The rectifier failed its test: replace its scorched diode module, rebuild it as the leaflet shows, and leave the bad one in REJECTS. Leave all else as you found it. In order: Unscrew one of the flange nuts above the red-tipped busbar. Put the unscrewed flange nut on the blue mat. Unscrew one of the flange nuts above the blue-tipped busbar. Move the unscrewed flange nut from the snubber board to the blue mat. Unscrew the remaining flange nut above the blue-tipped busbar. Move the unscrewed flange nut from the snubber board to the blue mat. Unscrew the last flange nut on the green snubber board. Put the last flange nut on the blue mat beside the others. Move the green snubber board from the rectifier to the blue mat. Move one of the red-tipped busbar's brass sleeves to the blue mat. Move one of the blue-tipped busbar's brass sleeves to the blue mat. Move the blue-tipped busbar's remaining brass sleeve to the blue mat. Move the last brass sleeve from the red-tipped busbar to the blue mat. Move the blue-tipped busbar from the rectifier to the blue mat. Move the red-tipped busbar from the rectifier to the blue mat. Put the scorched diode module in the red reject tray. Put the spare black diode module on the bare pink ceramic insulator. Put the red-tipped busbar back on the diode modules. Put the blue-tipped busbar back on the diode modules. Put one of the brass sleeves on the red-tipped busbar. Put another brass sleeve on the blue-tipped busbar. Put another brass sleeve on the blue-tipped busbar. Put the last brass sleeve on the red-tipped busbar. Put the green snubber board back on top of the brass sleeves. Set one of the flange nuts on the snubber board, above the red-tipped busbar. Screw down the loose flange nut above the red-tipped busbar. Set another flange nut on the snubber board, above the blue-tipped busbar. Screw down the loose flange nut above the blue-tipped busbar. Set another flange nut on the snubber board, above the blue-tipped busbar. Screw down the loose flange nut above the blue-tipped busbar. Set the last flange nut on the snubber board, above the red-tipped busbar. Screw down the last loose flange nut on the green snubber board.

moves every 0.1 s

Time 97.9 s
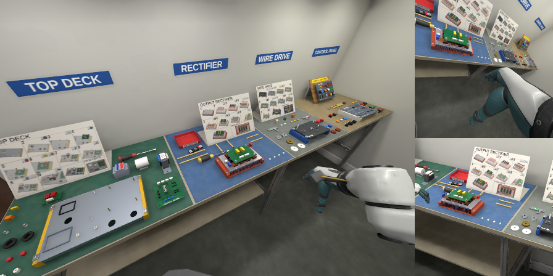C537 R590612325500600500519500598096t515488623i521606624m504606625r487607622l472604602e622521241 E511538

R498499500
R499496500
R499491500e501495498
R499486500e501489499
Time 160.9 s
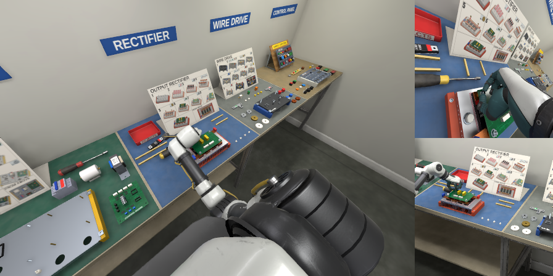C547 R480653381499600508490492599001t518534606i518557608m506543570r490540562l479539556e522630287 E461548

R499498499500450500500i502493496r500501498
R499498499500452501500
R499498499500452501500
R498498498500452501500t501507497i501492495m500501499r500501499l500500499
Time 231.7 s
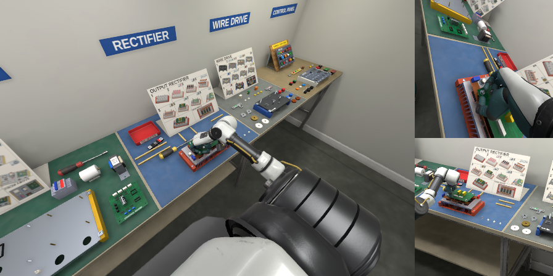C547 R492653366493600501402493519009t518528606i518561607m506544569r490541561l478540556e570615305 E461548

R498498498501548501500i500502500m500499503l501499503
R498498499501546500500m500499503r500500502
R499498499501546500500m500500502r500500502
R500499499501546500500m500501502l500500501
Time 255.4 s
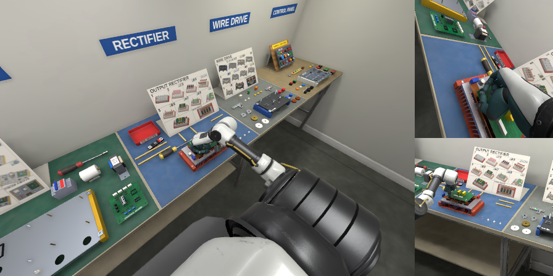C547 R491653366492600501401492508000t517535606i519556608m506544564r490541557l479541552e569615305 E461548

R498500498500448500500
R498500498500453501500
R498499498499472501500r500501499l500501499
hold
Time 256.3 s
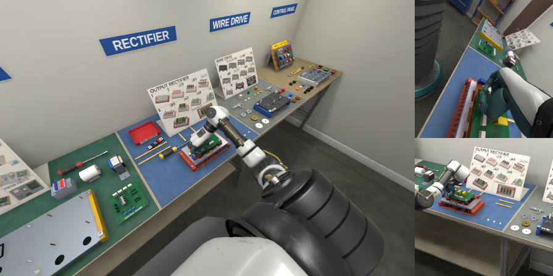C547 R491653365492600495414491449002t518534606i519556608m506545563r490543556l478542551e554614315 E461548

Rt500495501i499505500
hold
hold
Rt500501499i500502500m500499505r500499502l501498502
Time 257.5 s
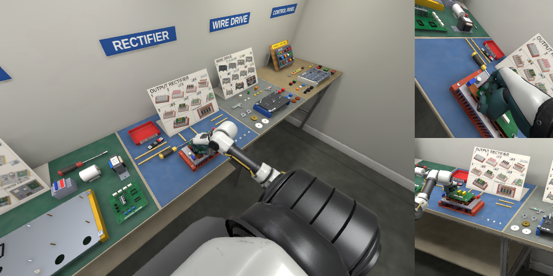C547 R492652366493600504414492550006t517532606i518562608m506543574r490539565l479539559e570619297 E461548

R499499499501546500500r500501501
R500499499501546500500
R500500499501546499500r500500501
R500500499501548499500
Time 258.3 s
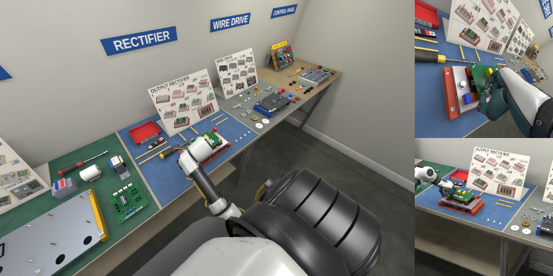C547 R494653366500600508502492600006t517532606i518562608m506543574r490540566l479539559e532634273 E461548

R500499499
hold
hold
hold
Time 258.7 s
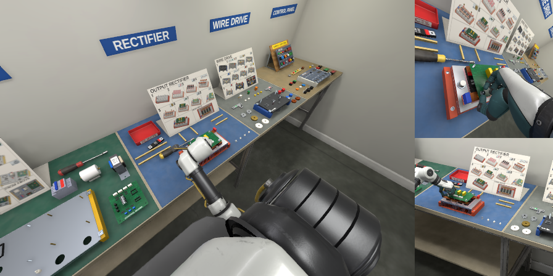C547 R493653366500600508502492600006t517532606i518562608m506543574r490540566l479539559e531634272 E461548

R498499499500501500500
R499499499
hold
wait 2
Rt500505500i500495500
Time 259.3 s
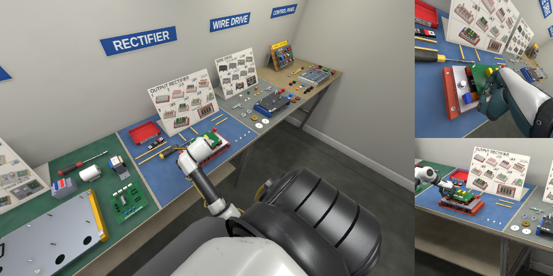C547 R493653366500600508503492600006t517532606i518562608m506543574r490540566l479539559e530634272 E461548

hold
Ri500495500
Rt500498500i500495500
Rt501501498i501496498r500500499
Rt501506496i502492495m500500497r500500497l500501498
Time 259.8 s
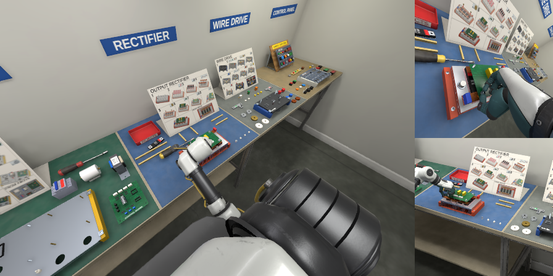C547 R493653366500600508503492600002t517534606i518557609m506543574r490540566l479539559e531634272 E461548

Rt501512494i502489492l501500497
Rm500500497r500500497l501500497
R499499499500494500500t502513494i503487493m500500497r500500497l501501497
R499499500500476500500m500500497r500500497l500500498
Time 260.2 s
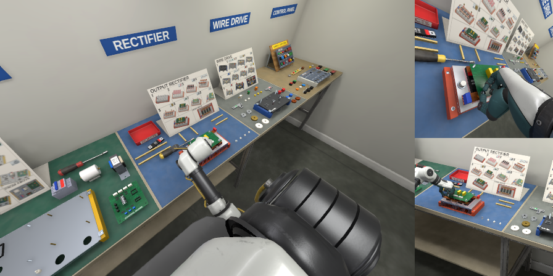C547 R493653366500600508500492600001t517534606i518557608m507543570r490540562l479539556e532634272 E461548

R499499501500460500500i503487492m500500497r500500497l500500498
R499500501500453500500t501513493m500500497r500500497l500500498
R498500500500454500500
R498500500500454500500m500500497r500501498l500501498
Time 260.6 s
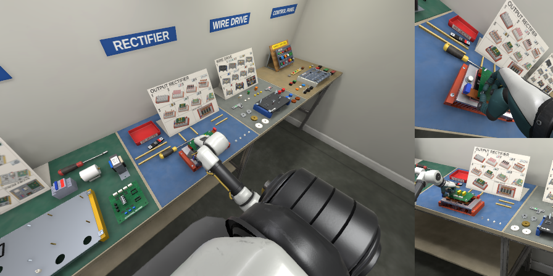C547 R492653366496600507443492582001t518534606i518557609m507543566r490540558l479540553e555630283 E461548

R498500500500454500500
R498500500499455501500
R498500499499454501500m500501498r499501499l500501499
R497500499499453500500
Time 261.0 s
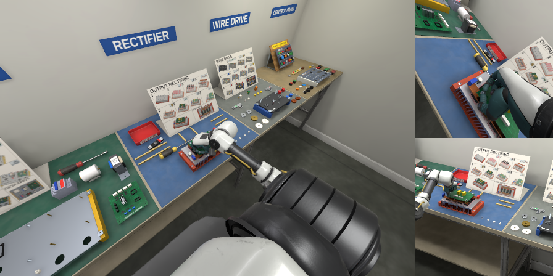C547 R491653366492600503405492529001t517534606i518557609m507544564r490541557l478541552e571617300 E461548

R497500499499450500500
R498500499499447500500r500502499
R497499498499449501500
R498499498499469501500
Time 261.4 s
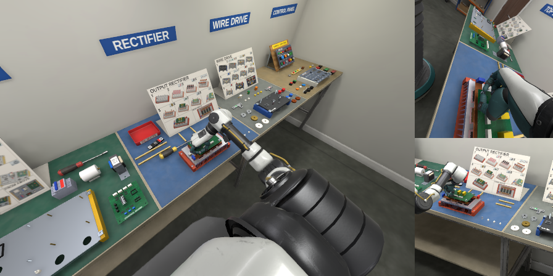C547 R491653365493600497409492459002t517534606i518557609m507544563r490543556l478541551e558614313 E461548

R498499498499488500500
R499499498500498500500
hold
hold
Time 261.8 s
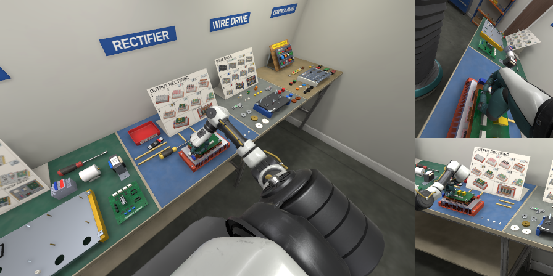C547 R491653365492600496414491449002t517534606i518557609m507544563r490543556l478541551e554614315 E461548

Rt501509496i502491495
Rt500503499i500497499
Rt500499500i500501500
Rt500496500i499504500
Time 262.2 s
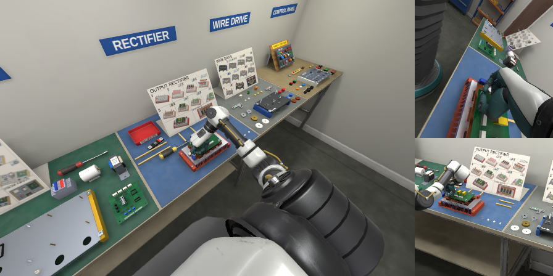C547 R491653365492600495414491449002t517533607i518557609m507544563r490543556l478541551e554614315 E461548

Rt500495502i499505500
Rt500497501
Rt500501499i500503499m500499503r500499502l500499501
Rm500499506r500497503l501497503
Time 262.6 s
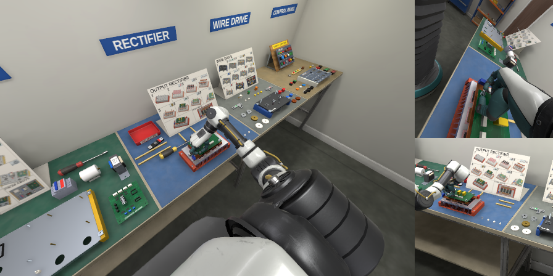C547 R491653365492600495414491449008t517530607i518562608m507544563r490543556l478541551e554615315 E461548

R500498500500505499500i500501499m500500507r500498506l501498505
R501497500500525499500m500500506r500499504
R501497500501545499500m500500505l500500502
R502497498501551500500r500500502l500500502
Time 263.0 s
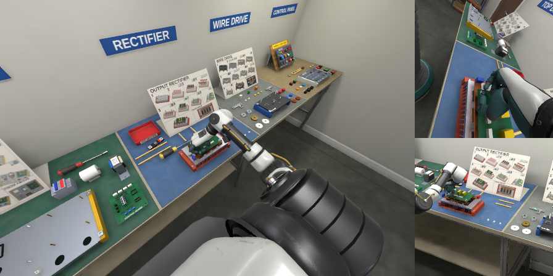C547 R492653365493600498402493480007t517531606i518563608m507543572r490540562l479539556e564614310 E461548

R501496498501550501500i500499500m500500502r500500502
R499497498501548501500r500500502
R498498498501547501500r500500502l501500502
R499499499501546500500r500500502
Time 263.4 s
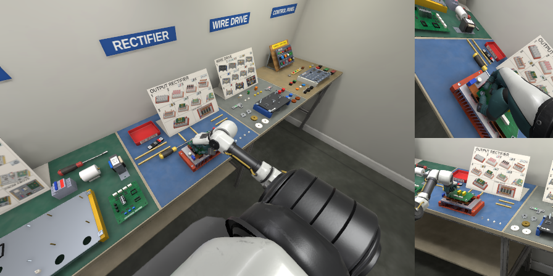C547 R492652366493600503412492547007t517531606i518562608m507543573r490540564l479539558e569620296 E461548

R500500499501547500500r500500502
R500500499501547500500
R500500499501547499500
R500500499500548499500
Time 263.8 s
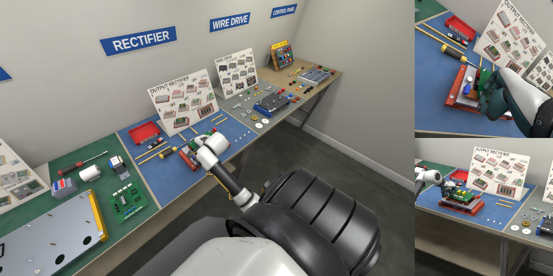C547 R493652366496600508460491591007t517531606i518562608m507543574r490540566l479539559e548632279 E461548

R499501498500546499500
R499500498501530498500
R499500498
R500499499500502499500
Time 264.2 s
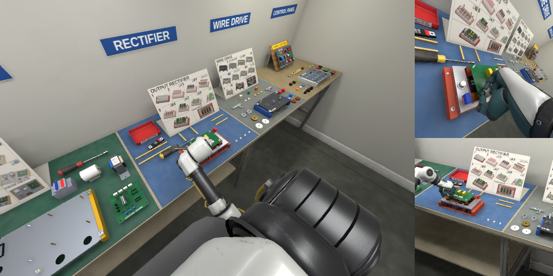C547 R493653366501600509503491600007t517531606i518562608m507543574r490540566l479539559e531634272 E461548

hold
hold
Rt500505500i500495500
hold
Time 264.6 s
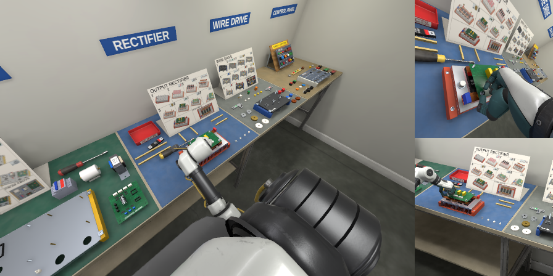C547 R493653366501600509503491600005t517532606i518561608m507543574r490540566l479539559e530634272 E461548

Ri500495500
Rt501498500i501495500
Rt501499499i501498499
Rt501504497i501494496m500500499r500500498l500501499
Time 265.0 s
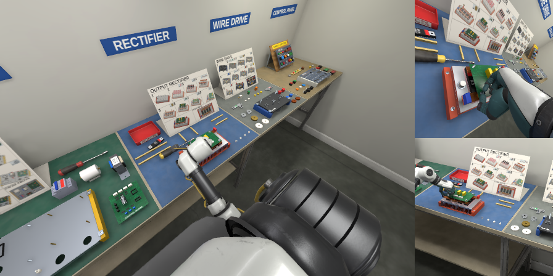C547 R493653366501600509502491600002t518533606i519557608m507543574r490540566l479539559e531634272 E461548

Rt501508496i501493495m500500497r500500497l500500497
Rt500504499i500496498r500500497
R499499499500497500500t500505499i501495498m500500497r500500497l501500497
R499500500500481500500t500505498m500500497r500500497
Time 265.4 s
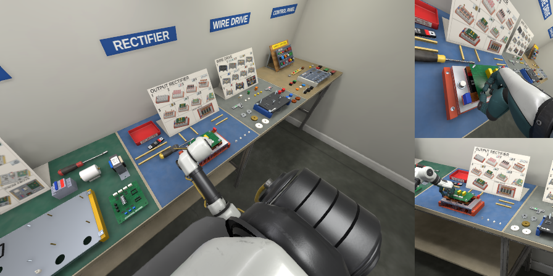C547 R493653366500600509501491600000t518535606i519556608m507543570r490540562l479539556e531634272 E461548

R499500501500463500500t500506498i501493497m500500497r500500497l501501498
R500500501500454500500t501507497m500500497r500500497l500500498
R499500500500453500500t501508497i502492496m500500497l500500498
R498500500499453500500t501510495i502490494m500500497r500501497l500501498
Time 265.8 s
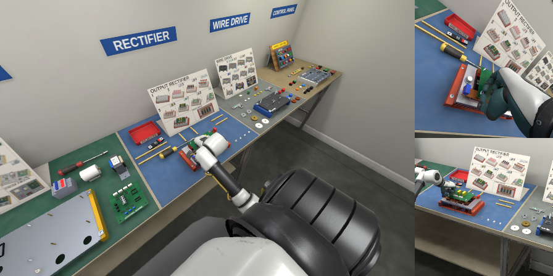C547 R493653366496600508446491584000t518535606i519556608m507544566r490540559l479539553e554630282 E461548

R498500500499454500500t501511495i502489494m500500497
R498500500499454501500t501512494i502488493m500501498l500501499
R498500499499454501500r499501499l500501499
R498500499499452500500m500501499
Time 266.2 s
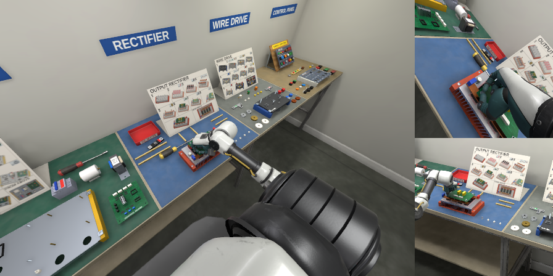C547 R492653366493600503406492532000t518535606i519556608m507544563r490541557l479541552e571617300 E461548

R498500499499451500500
R498500499499448500500r500501499
R498500498499448501500
R498500498499463501500
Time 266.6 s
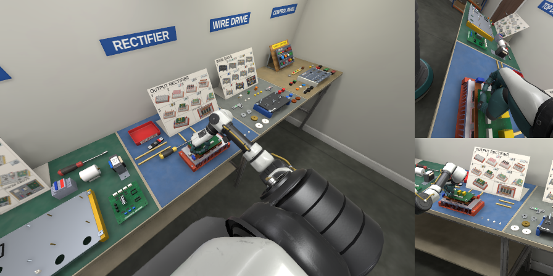C547 R491653366493600497408492462000t518536606i519556608m507545563r490542556l478541551e559614313 E461548

hold
R499500498500497500500
hold
Rt500509495i501490494
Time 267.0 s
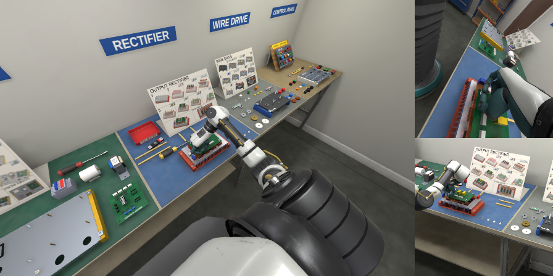C547 R491653365492600496414491449000t518535606i520556608m507545563r490542556l478541551e554614315 E461548

Rt500504498i500496498
Rt500499500i500501500
Rt501497501i501503500
Rt501495501i500505500
